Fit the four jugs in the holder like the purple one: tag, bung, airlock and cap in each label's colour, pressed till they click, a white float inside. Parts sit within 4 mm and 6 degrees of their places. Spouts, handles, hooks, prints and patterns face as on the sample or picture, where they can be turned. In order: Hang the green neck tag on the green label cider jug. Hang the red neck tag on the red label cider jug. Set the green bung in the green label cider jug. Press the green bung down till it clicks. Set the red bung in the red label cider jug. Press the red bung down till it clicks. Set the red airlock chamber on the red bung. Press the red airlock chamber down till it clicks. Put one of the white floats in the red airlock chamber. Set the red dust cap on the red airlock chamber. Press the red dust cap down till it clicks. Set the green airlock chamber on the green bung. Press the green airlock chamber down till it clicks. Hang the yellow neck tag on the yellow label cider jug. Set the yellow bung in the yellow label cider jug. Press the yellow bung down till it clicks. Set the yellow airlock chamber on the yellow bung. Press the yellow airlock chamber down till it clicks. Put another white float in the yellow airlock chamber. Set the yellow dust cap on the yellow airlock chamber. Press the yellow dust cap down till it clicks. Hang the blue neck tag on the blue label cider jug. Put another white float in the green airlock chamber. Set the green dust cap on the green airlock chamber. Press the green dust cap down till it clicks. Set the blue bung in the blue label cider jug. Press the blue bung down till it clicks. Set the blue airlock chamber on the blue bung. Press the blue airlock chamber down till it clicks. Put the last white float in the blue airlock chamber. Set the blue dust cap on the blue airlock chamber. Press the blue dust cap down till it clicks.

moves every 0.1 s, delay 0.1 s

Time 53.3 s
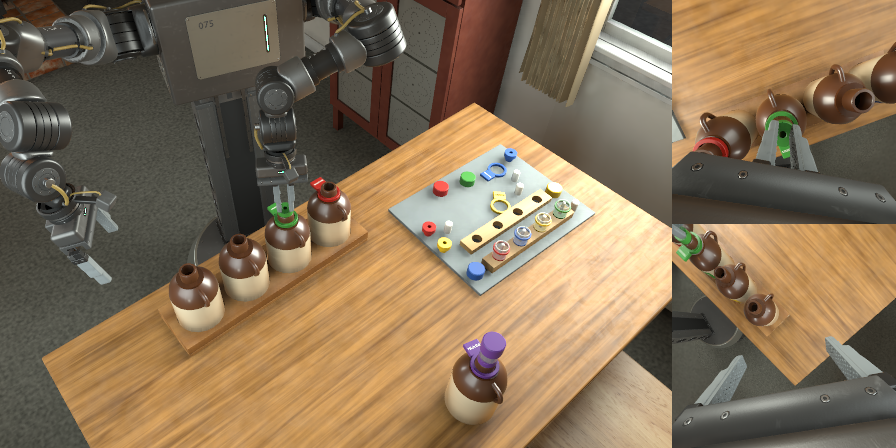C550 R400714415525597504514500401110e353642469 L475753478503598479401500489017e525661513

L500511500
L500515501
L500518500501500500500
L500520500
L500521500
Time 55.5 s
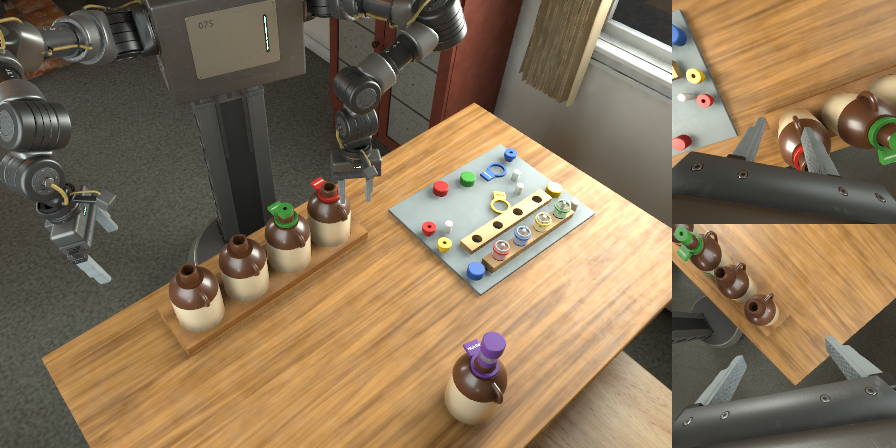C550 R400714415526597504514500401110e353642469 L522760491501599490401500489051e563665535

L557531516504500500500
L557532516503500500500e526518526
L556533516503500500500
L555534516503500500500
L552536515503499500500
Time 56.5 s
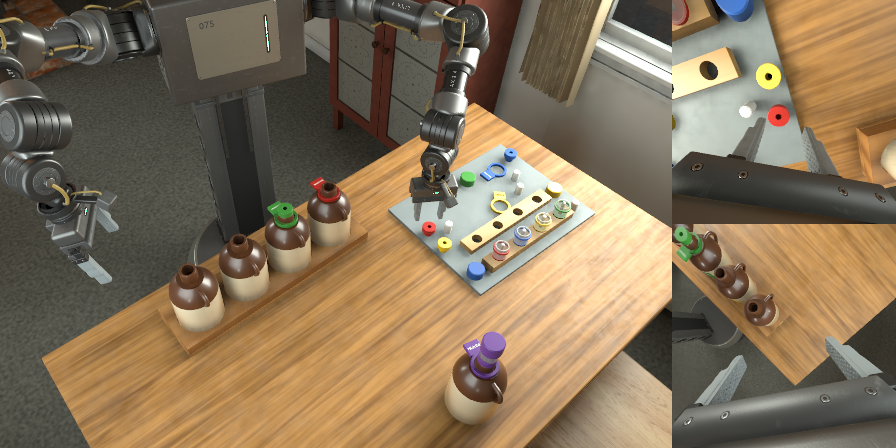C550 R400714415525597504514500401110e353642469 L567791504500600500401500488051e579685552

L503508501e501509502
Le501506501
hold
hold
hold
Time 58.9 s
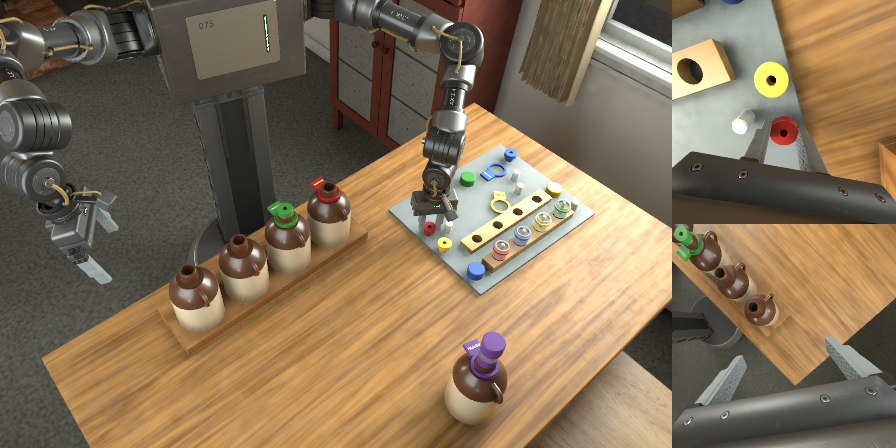C550 R400714415525597504514500401110e353642469 L567801504500600500401500488034e578693551

L490476500
L479463499
L467453499e499469497
L458449498e496467493
L452450498e491467488
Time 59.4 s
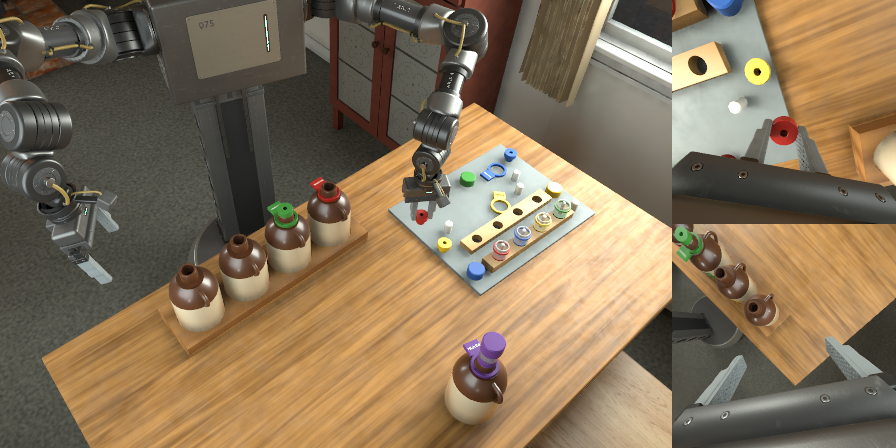C550 R400714415525597504514500401110e353642469 L556783503500600499401500488034e578682551

L449452498
L447452498
L446453499
L445456499
L443457498e469461475
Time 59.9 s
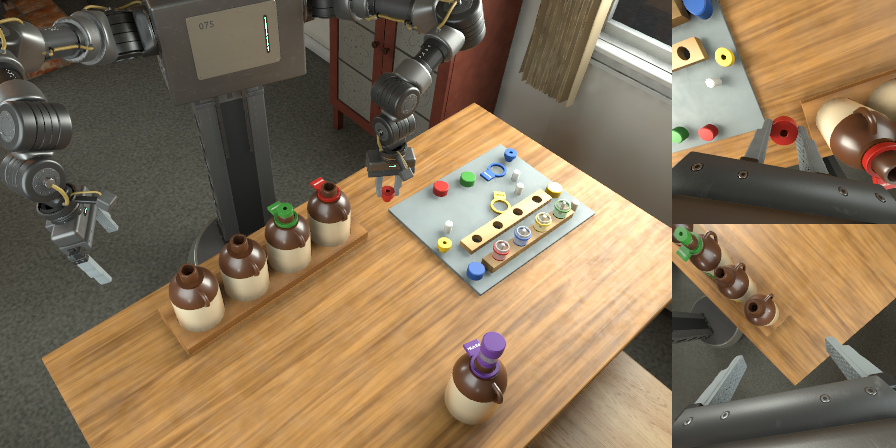C550 R400714415525597504514500401110e353642469 L534763503500600499401500488034e573671545

L441461498e464459474
L441465498e461465474
L445476498e464479476
L452488498e467489477
L466501499
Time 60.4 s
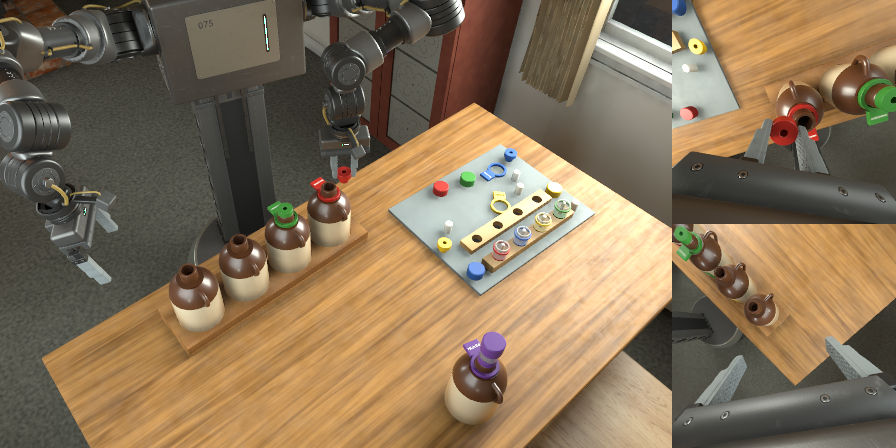C550 R400714415526597504514500401110e353642469 L505747501501600500401501488034e553654530

L480509500
L493510500
hold
hold
L501500500
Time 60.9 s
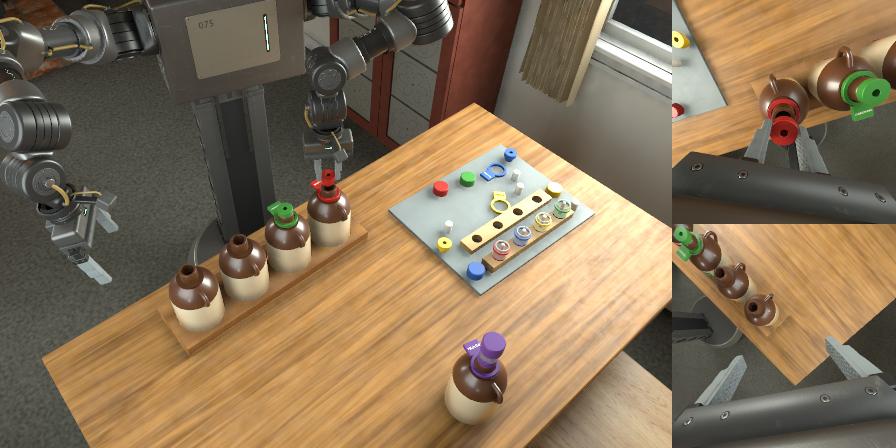C550 R400714415525597504514500401110e353642469 L500750501500600500401500488034e550656527

hold
hold
L500502500
L500504500
L500505500
L500506500
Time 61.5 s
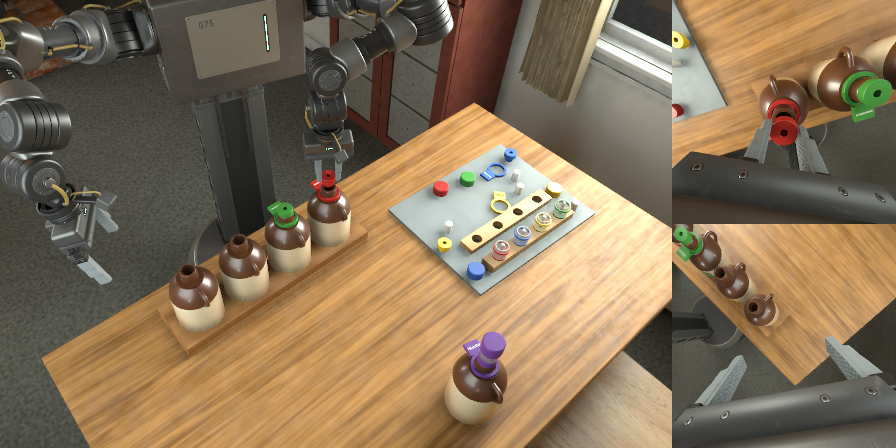C550 R400714415525597504514500401110e353642469 L500751501500600500401500488034e550657526

L500506500
L500507500
L500506500
L500506500
L500506500
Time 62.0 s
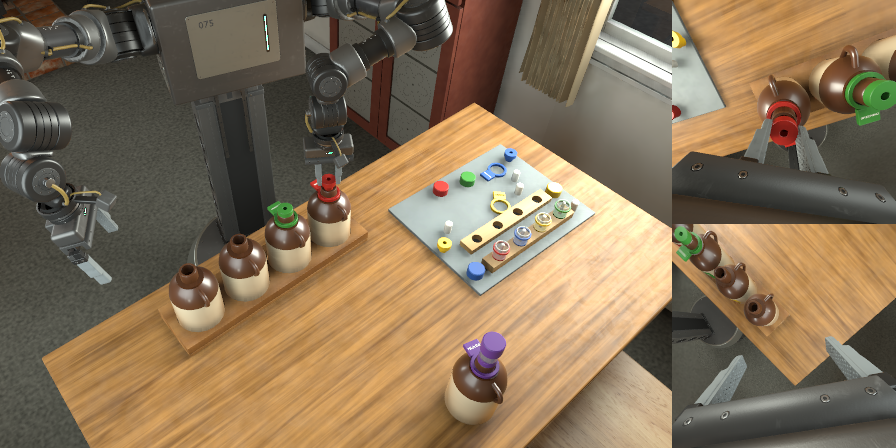C550 R400714415525597504514500401110e353642469 L500754501500600500401500488034e550660526

L500506501
L500505501
L500503500
hold
hold
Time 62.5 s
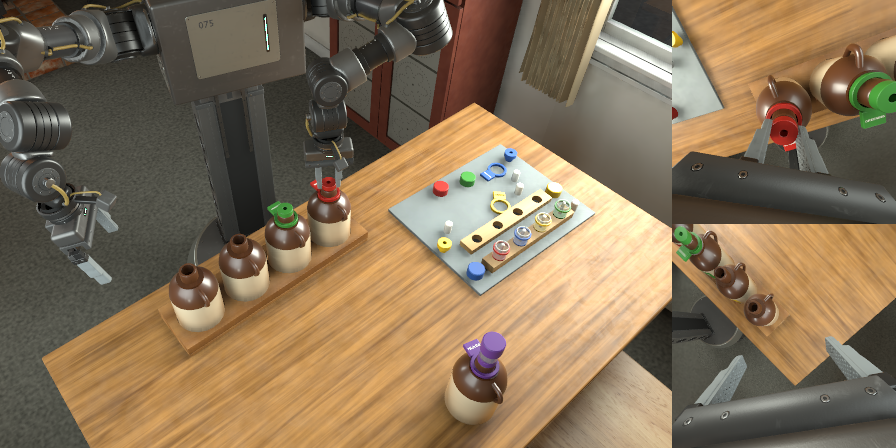C550 R400714415525597504514500401110e353642469 L500756501500600500401500488034e550661525

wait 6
L500500501500500500512
hold
hold
hold
L500497500
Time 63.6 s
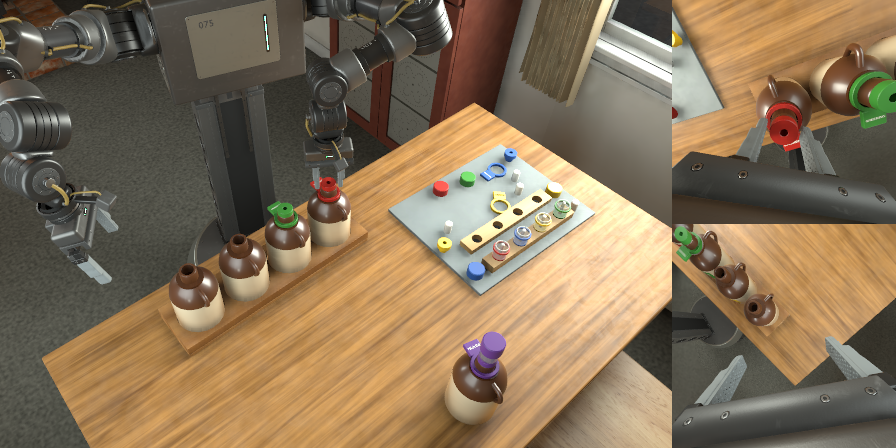C550 R400714415525597504514500401110e353642469 L500756501500600500401500488046e550661525

L500492500
L500489500
L500491501
L500495501
hold
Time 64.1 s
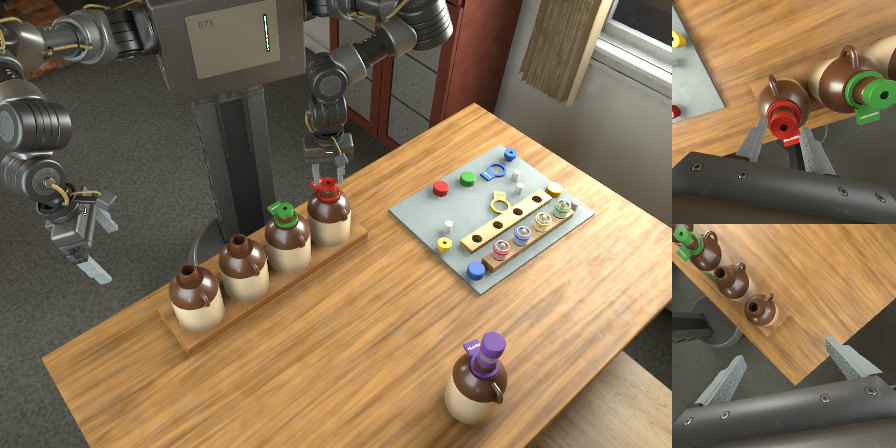C550 R400714415525597504514500401110e353642469 L500753501500600500401500488046e550659526

L501499500
L501499500500500500471
hold
L500500500
hold
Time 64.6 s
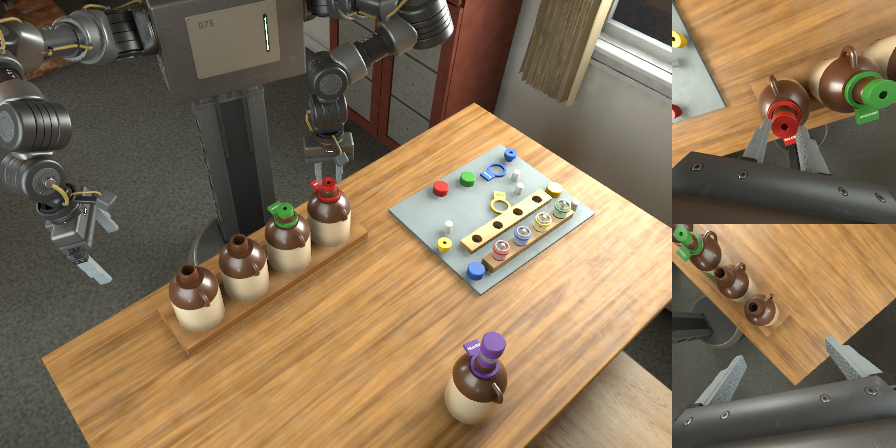C550 R400714415525597504514500401110e353642469 L500752501500600500401500488021e550658526

hold
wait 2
L500502500
L500505500
L500509500
L500511500
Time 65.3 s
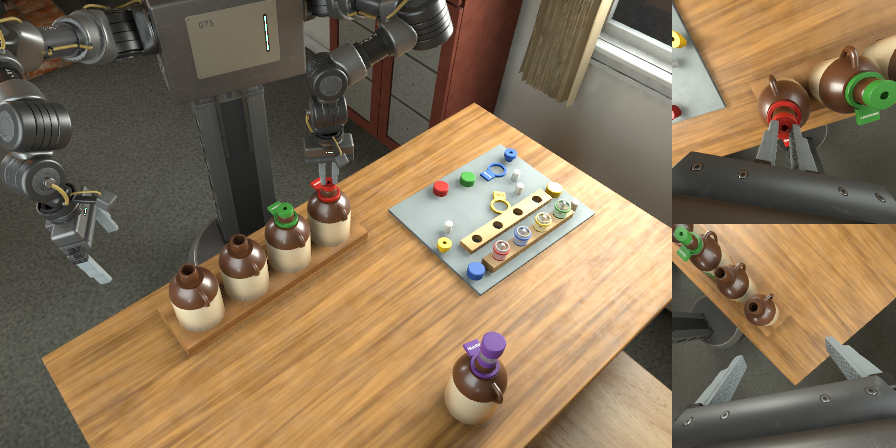C550 R400714415525597504514500401110e353642469 L500753501500600500401500488017e550659526

L500514501
L500517501
L500518500
L500519500
hold
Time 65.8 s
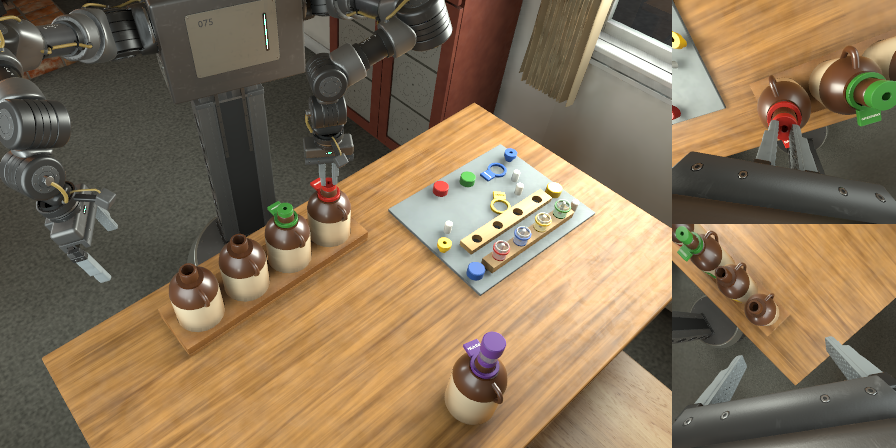C550 R400714415526597503514500401110e353642469 L500754501500600499401500488017e550660526

hold
hold
L500509501
L500499501
L502491500
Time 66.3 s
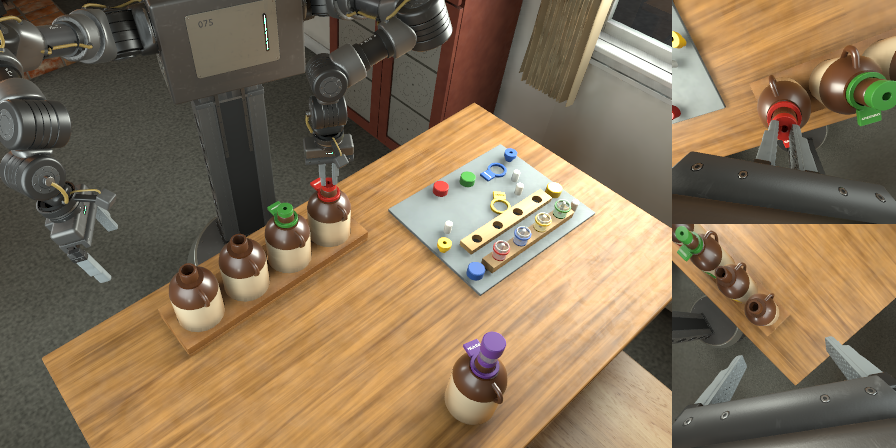C550 R400714415525597504514500401110e353642469 L500754501500600500401500488017e550660526

L507483499499499500500
L524478496498497500500
L543481493497494500540
L560491489497492500500e536494533
L569501487496491500500
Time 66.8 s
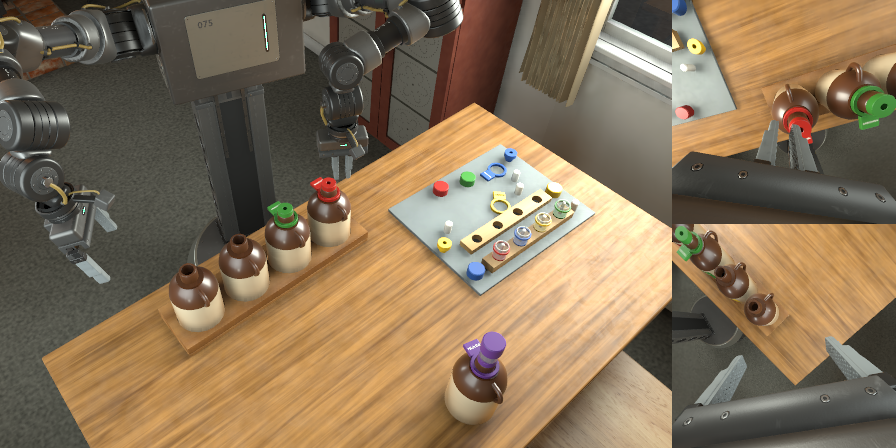C550 R400714415526597504514500401110e353642469 L514746498500600497402500482021e559655535

L571509486496491499500
L570512486496490498500
L568515487496490498500
L568517487496491498500
L569520487496491498500e517515517
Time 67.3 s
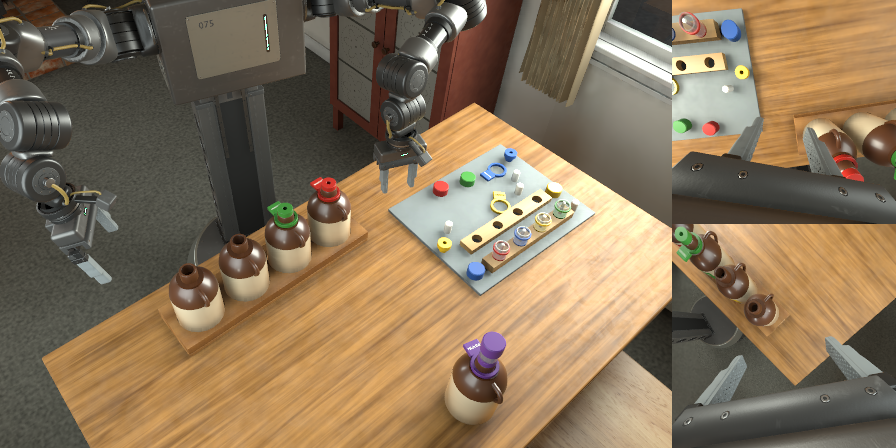C550 R400714415526597504514500401110e353642469 L547752492503600491406499466057e573662548

L569522486497491498500e513515513
L568524486496490498500e510517509
L567525487496491498500
L566526487496491498500
L566527487497491498500
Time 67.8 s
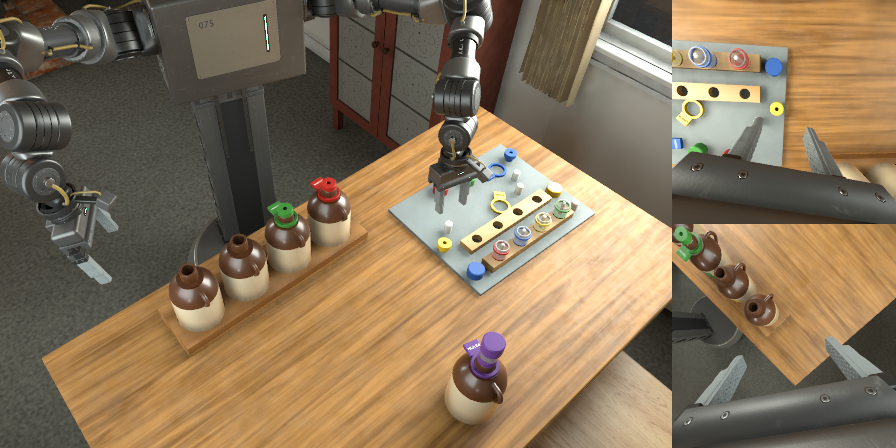C550 R400714415525597504514500401110e353642469 L580763486507599486412499453057e578670552

L564530487497491498500
L561531487497492497500
L551531489497493497500
L540529491497494498500
L524523494
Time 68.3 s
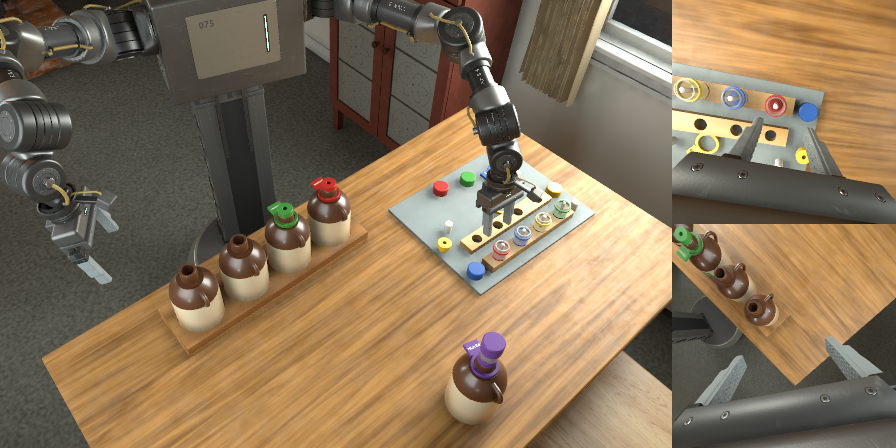C550 R400714415525597504514500401110e353642469 L607777481511598484419500442057e574685545

L512517496
L503509497499500499500
hold
hold
hold
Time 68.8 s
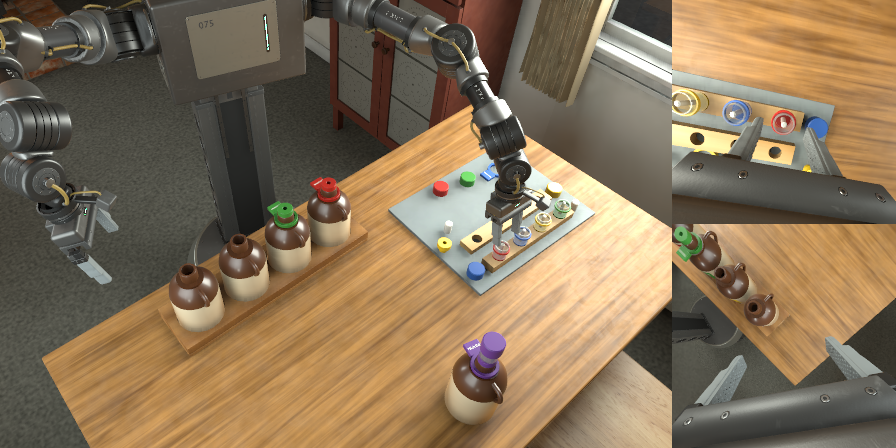C550 R400714415525597504514500401110e353642469 L610782481512598483419500441057e573689543

hold
L499504499500499500500
L499508499
L499516499
L500522500501500500500
L500525500
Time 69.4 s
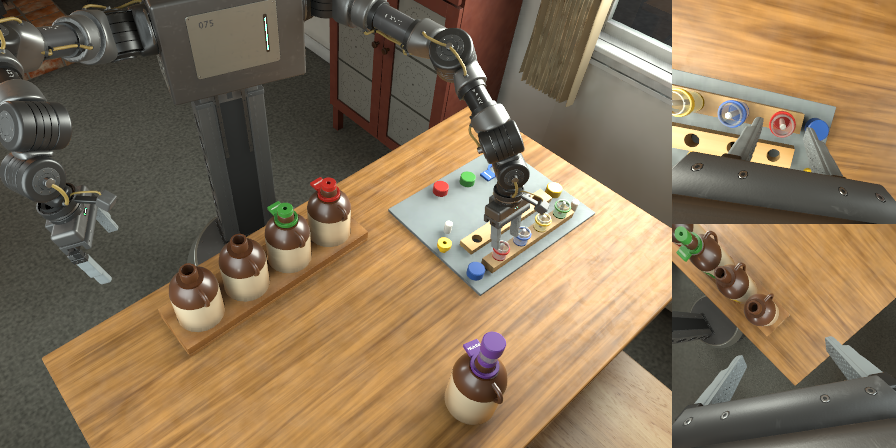C550 R400714415525597504514500401110e353642469 L610787480513598483420500440057e571694541

L500521500
L500515500
L500510501
hold
L500502500
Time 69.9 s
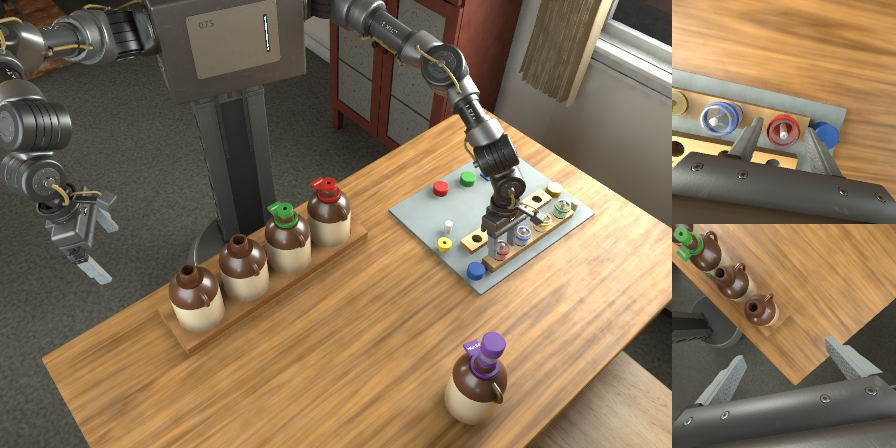C550 R400714415525597504514500401110e353642469 L610794480513598484420500440057e568700539

hold
hold
hold
L500499501500500500479
hold
hold
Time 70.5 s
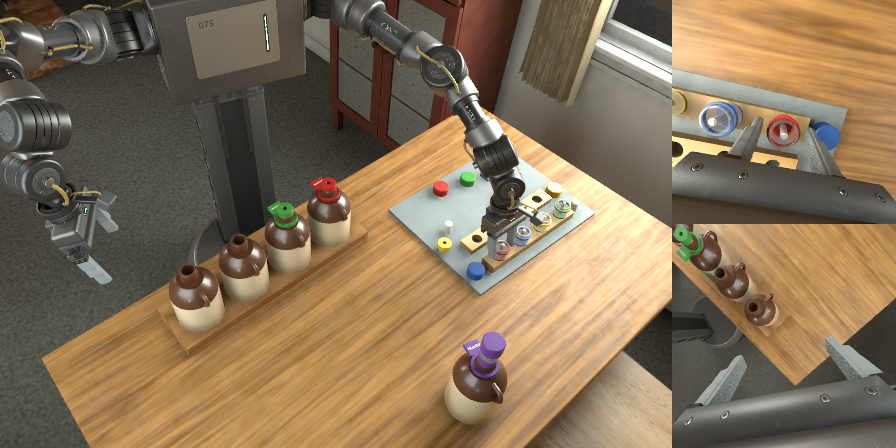C550 R400714415525597504514500401110e353642469 L610794480513598484420500440044e568700539

L500500500
hold
hold
L500496500500500500493
L500489500
L497478501
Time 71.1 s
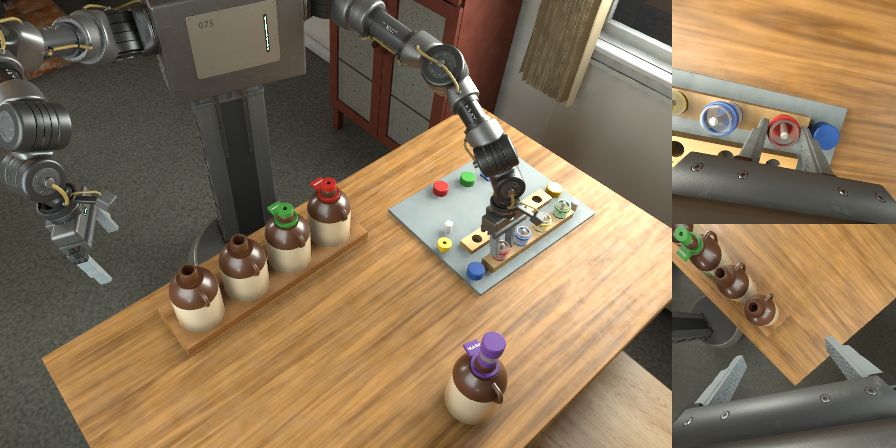C550 R400714415525597504514500401110e353642469 L610792480513598484420500440042e568698539

L490468502
L477461504
L460459507
L447461511
L440463512500500501500
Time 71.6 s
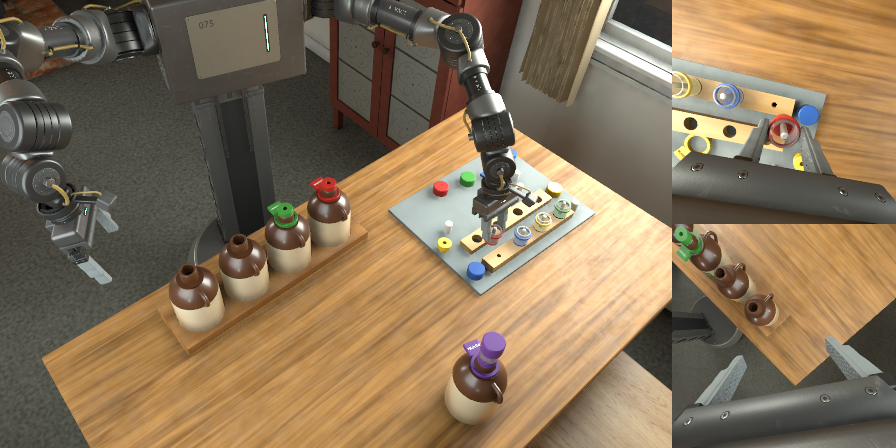C550 R400714415525597504514500401110e353642469 L597776482513598483420501440042e577682549

L438465512
L437467512
L437469512
L436470513
L435471512
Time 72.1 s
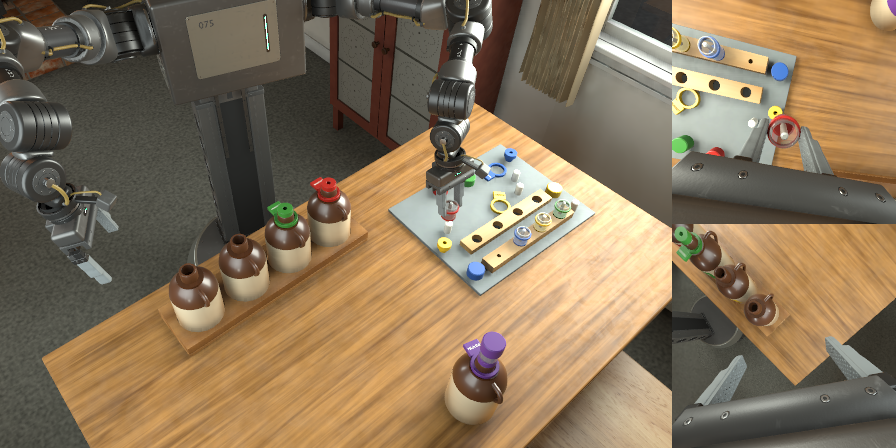C550 R400714415525597504514500401110e353642469 L568760488513598483420500440042e579671553

L435472512e484472484
L434473512e479468480
L434474512e472461477
L433476513e467463475
L432476513e462461474
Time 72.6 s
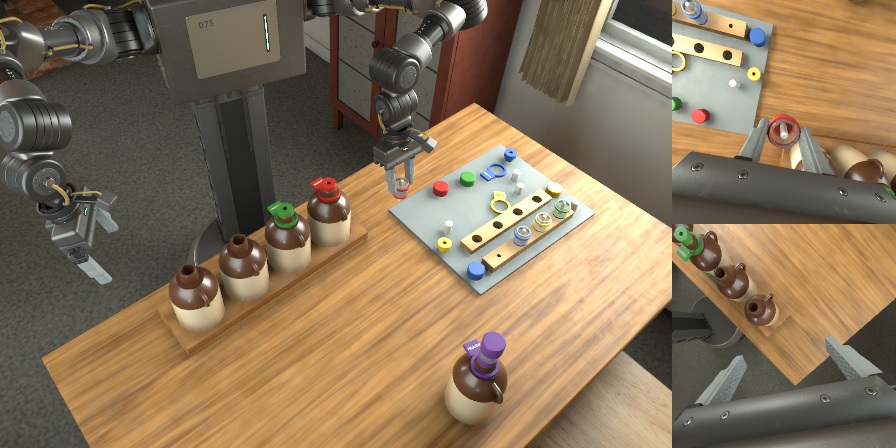C550 R400714415525597504514500401110e353642469 L537746494513598483420500440042e568656544

L433478513e457463474
L434481513e454467474
L438486513e455476475
L446492511e460486477
L460498508
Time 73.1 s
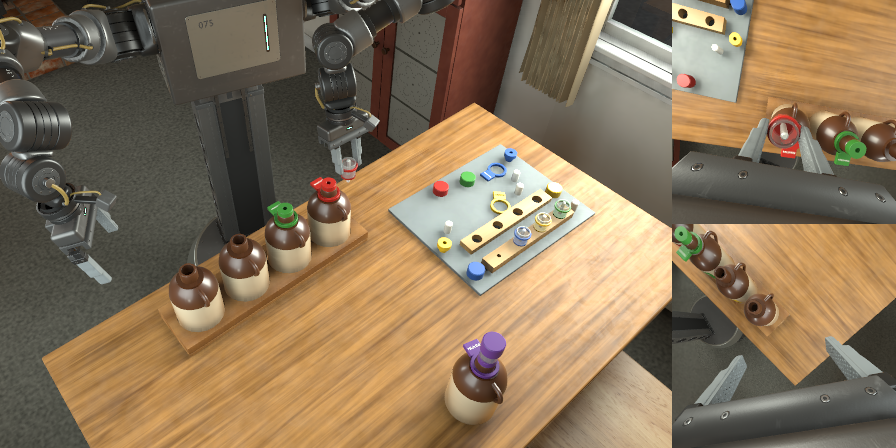C550 R400714415525597504514500401110e353642469 L507738500513598483420500440042e548642532

L475504504
L489506502
L496505501
hold
hold
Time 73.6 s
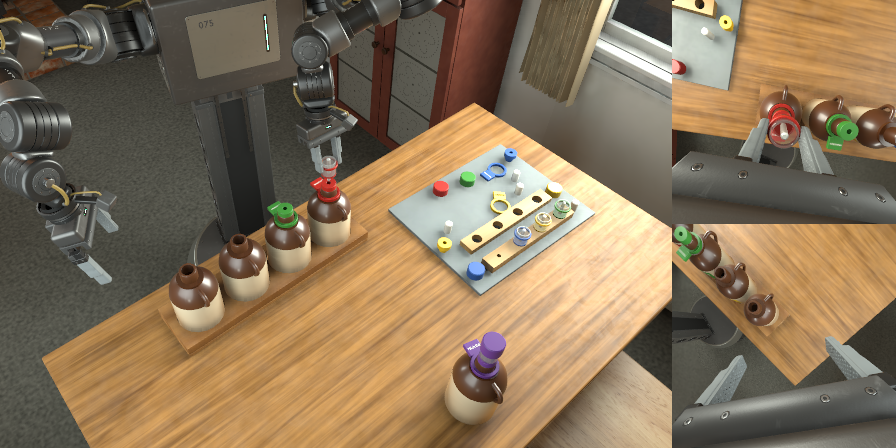C550 R400714415525597504514500401110e353642469 L500740501512598484420500440042e542643528

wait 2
L500502500
L501504500499500499500
L500506501
L500506501
L500506500
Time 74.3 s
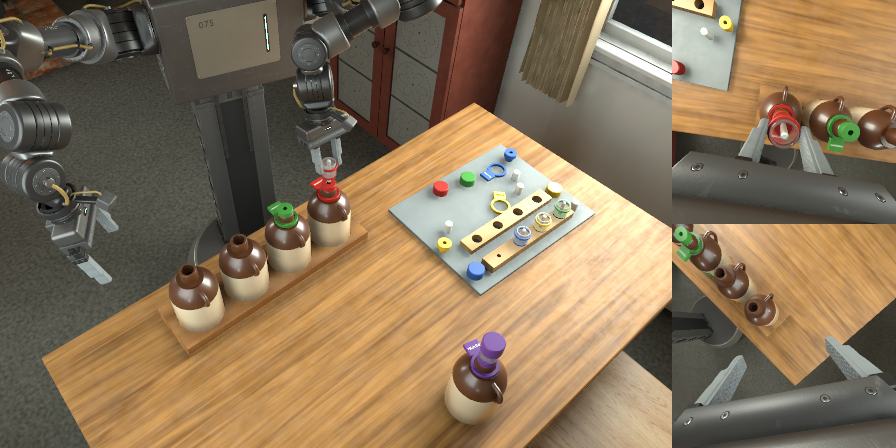C550 R400714415525597504514500401110e353642469 L500741501513598483420500440042e542644527

L500506500
L500506500
L500507501
L500507500
L500507500
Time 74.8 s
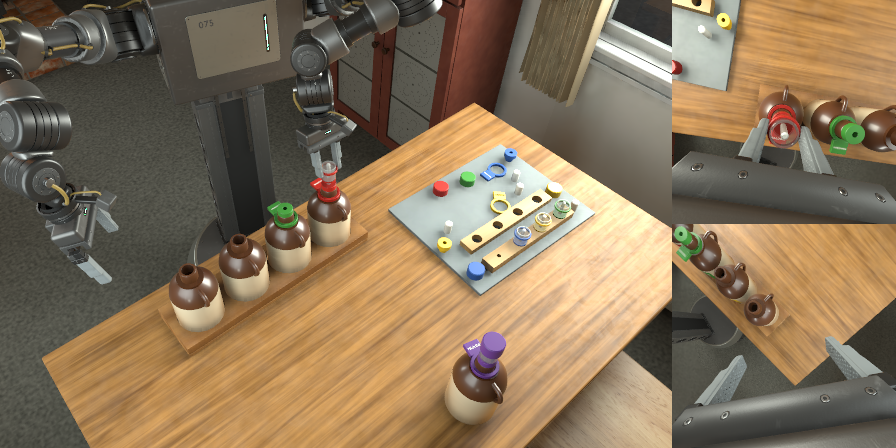C550 R400714415525597504514500401110e353642469 L500745501513598483420500440042e542647526

L500506500
L500505500
L500504500
L500503500
hold
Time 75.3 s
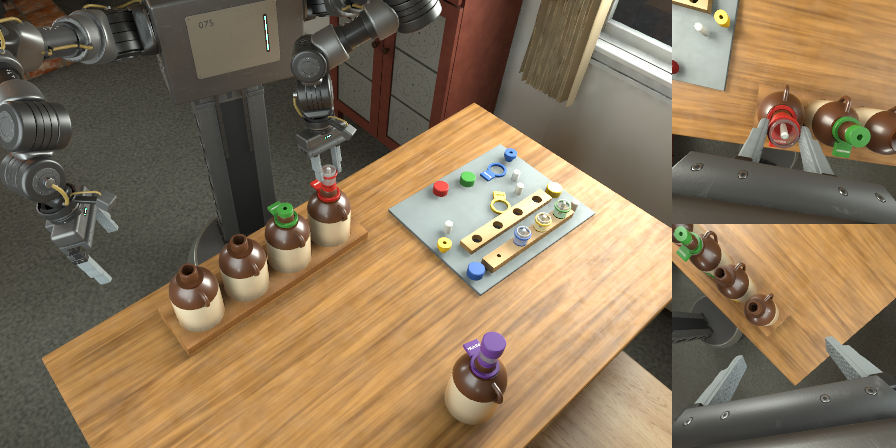C550 R400714415525597504514500401110e353642469 L500747501513598483420500440042e542649525

hold
L500500500500500500510
hold
hold
hold
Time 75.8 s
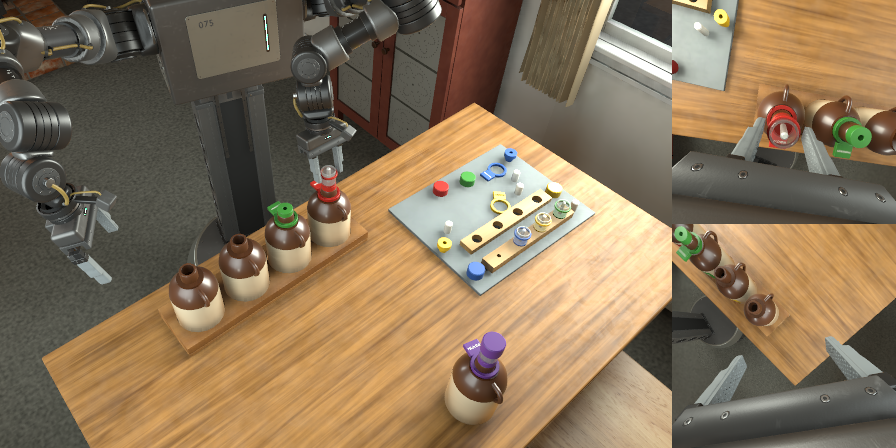C550 R400714415525597504514500401110e353642469 L500748501513598483420500440052e542649525

hold
L500495501
L500486501
L502482498
L504484495
L505492495
hold
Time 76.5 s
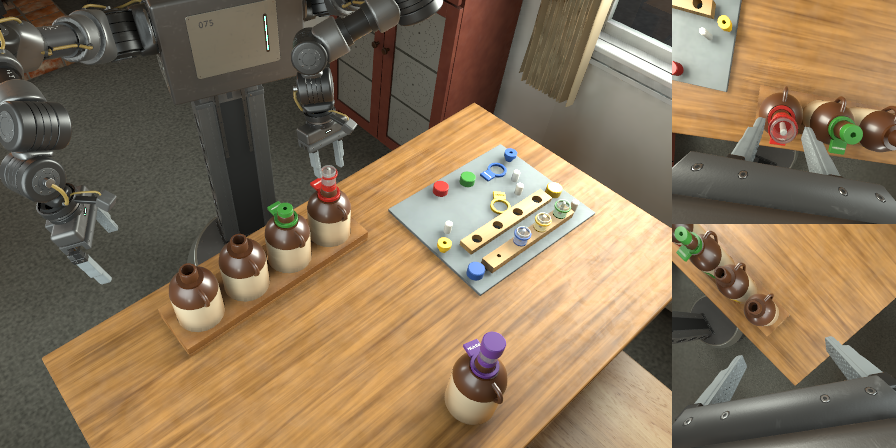C550 R400714415525597504514500401110e353642469 L501742500513598483420500440052e543645527

hold
L500499500500500500474
hold
hold
hold
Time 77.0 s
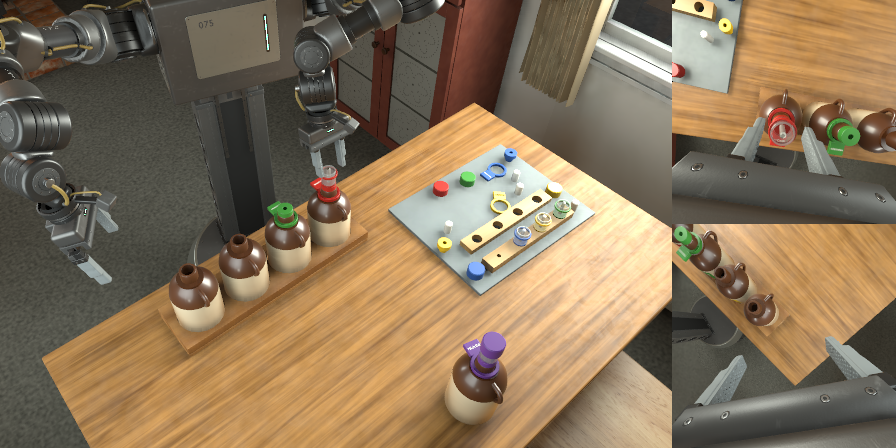C550 R400714415525597504514500401110e353642469 L502741499513598483420500440042e543645528

hold
hold
hold
L500502500
L500505500
L500509500
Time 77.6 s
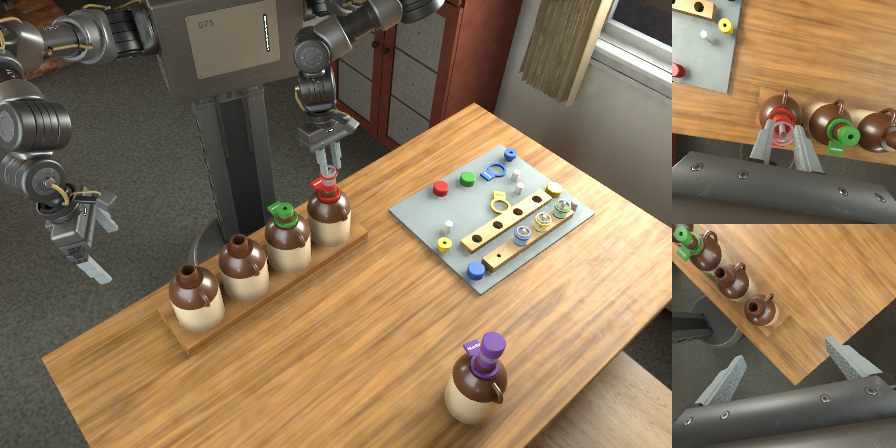C550 R400714415525597504514500401110e353642469 L502742499513598483420500440026e543645527

L500511500
L500513501
L500516500e499509495
L500517500e499509495
L500518500
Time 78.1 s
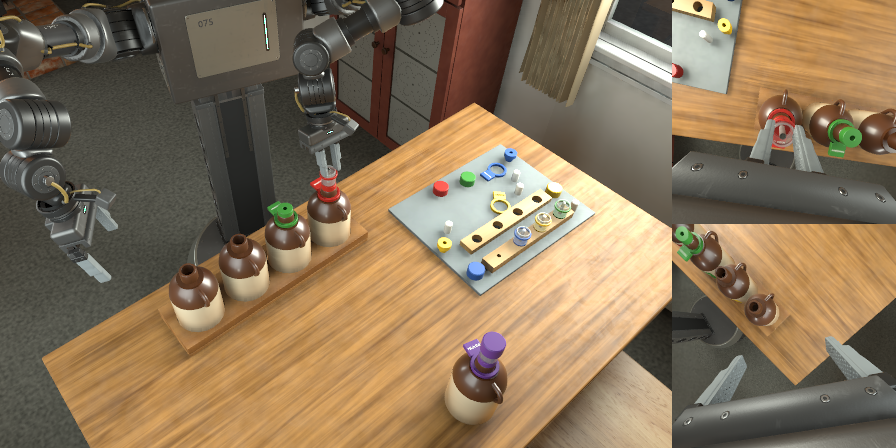C550 R400714416526597503514500401110e353642469 L502743499514597482420500440026e543646527

hold
L500519500
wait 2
L500509500
L501499500
L501492500
L504486501
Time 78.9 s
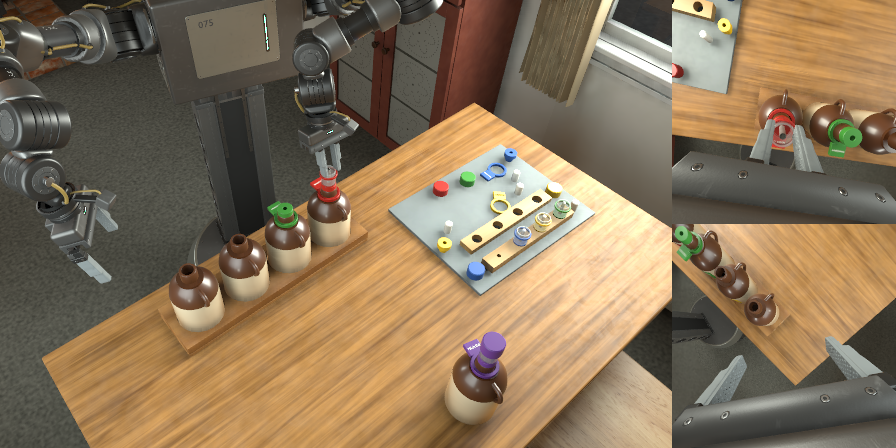C550 R400715415525597504514500401110e353642469 L502743499513598483420500440026e543645528

L515486506500500501500
L531492512501500501508
L549502516502500502500e545504532
L561510518503500502500e552511539
L566516520e554517544
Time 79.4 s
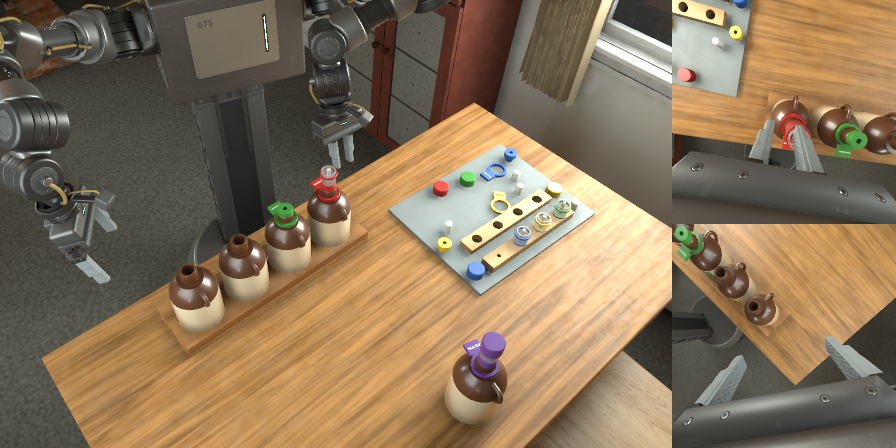C550 R400714415526597504514500401110e353642469 L515739503511598484420500440034e558644540

L565518521502500501500e551522546
L564519521502500501500e547523548
L563520521503500502500e541524549
L564521520503500502500
L564523520
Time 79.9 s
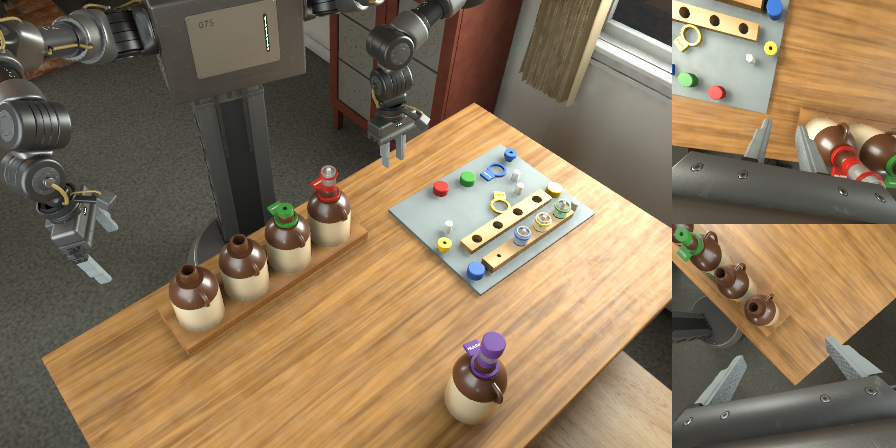C550 R400714415526597504514500401110e353642469 L545748513508599489420500440034e580656563

L564523520502500501500
L563524521502500501500
L562524520502500501500
L562524519502500501500
L561525519502500501500
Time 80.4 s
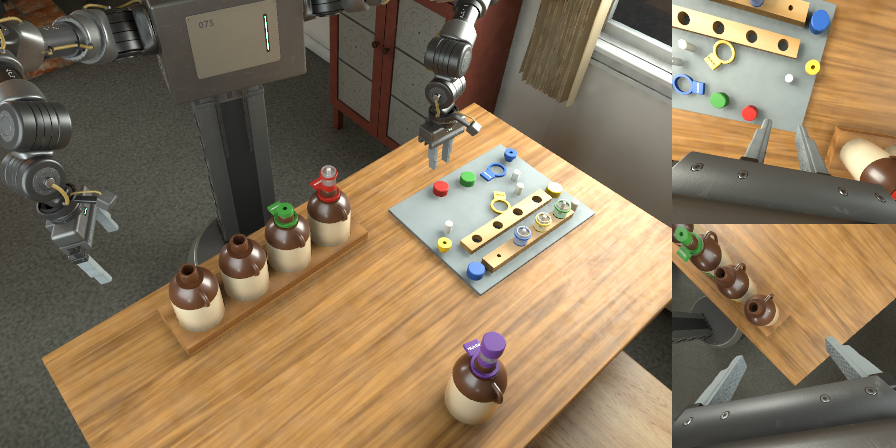C550 R400714415525597504514500401110e353642469 L576759523505600492420500440034e590668583

L562526519502500501500
L562527519502500501500e505524514
L561527519502500501500e504524509
L560528519502500501500e502523501
L560529519502500501500e500521492
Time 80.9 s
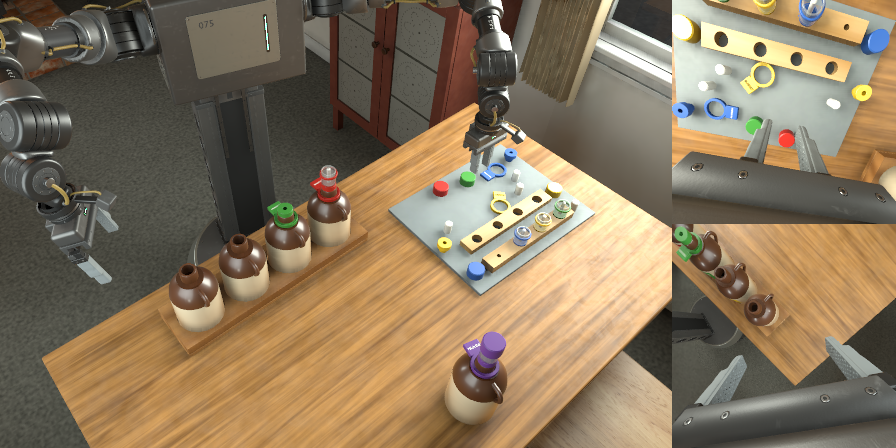C550 R400714415525597504514500401110e353642469 L605772533502600496420499440034e592678589

L558531518502500501500e498524484
L555530515502500501500e495528475
L547530513e494530472
L537527509501501500500
L523521506
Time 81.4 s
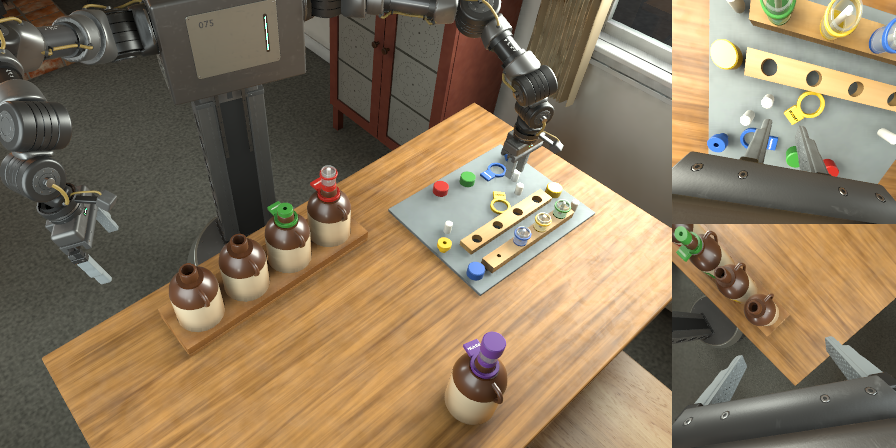C550 R400714415525597504514500401110e353642469 L631786541500600499420499440034e590691578

L512515502
L504508500
hold
hold
hold
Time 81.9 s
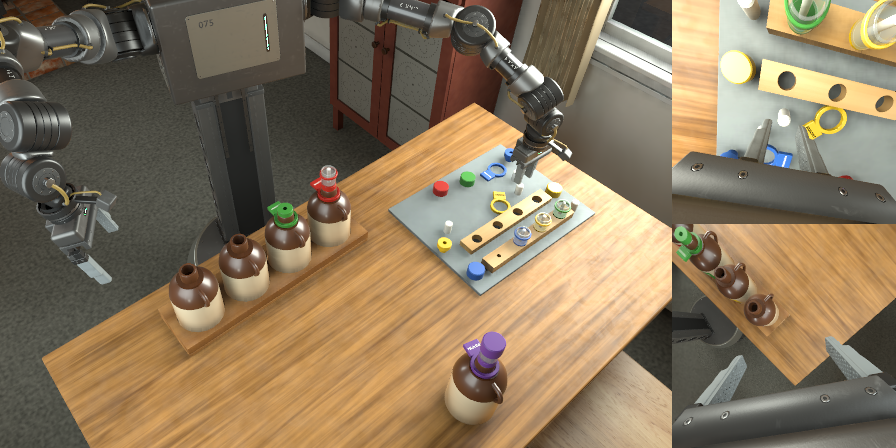C550 R400714415525597504514500401110e353642469 L636792542500600500420500441034e588695574

hold
L500507499501499500500
L501514499
L500518499
L500515500
L500511501
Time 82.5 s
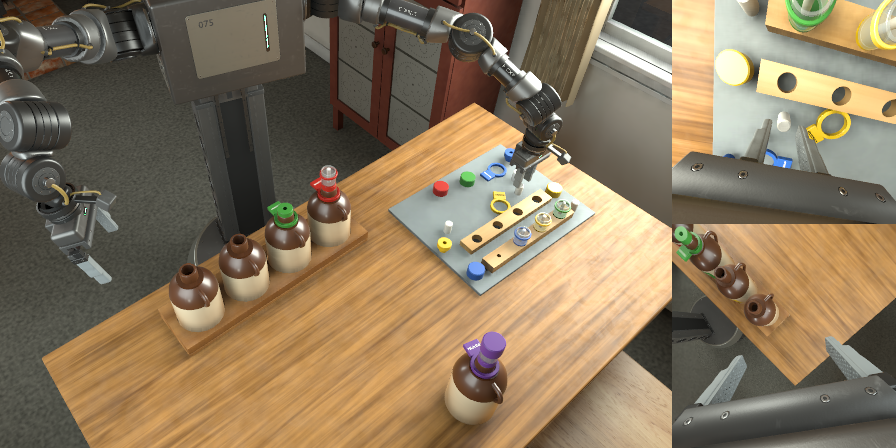C550 R400714415525597504514500401110e353642469 L636797542500600501420500440034e586700571

L500506500
L500503500
hold
L500500500
hold
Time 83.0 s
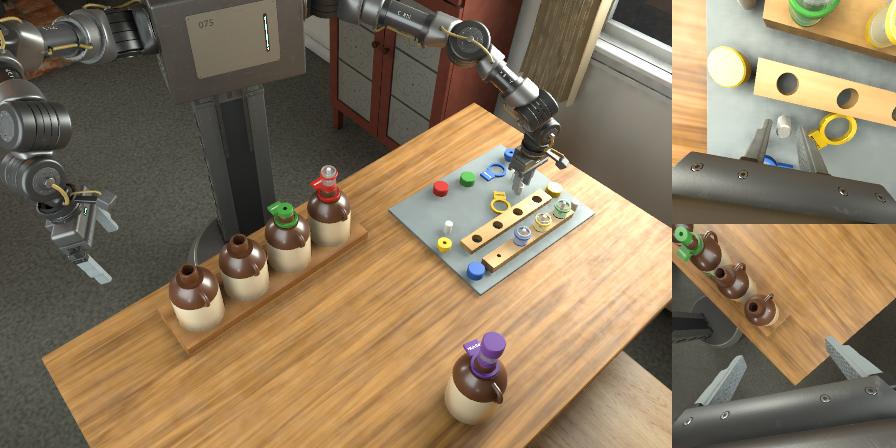C550 R400714415525597504514500401110e353642469 L636799542500600500420500440034e586702570

hold
L500500500500500500481
hold
hold
hold
L499496500
